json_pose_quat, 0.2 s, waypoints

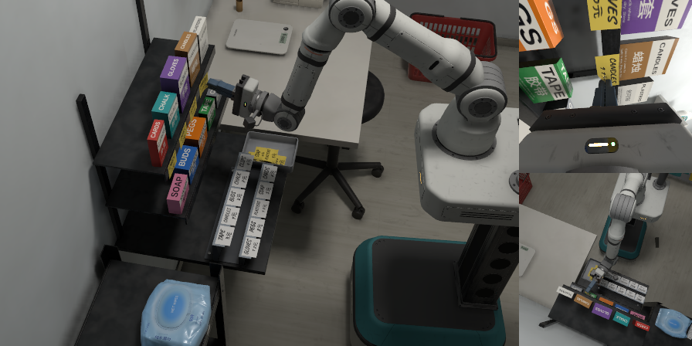R 731 -72 300, 95 -29 14, -14 4 99, 0. Camera 487 1201 1446, 6 -65 -76, -100 -9 0
{"arm": {"position": [0.731, -0.072, 0.300], "rotation": [0.608, 0.526, 0.389, 0.450], "gripper": 0.000}}

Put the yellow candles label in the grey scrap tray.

{"arm": {"position": [0.728, -0.070, 0.299], "rotation": [0.607, 0.525, 0.390, 0.450]}}
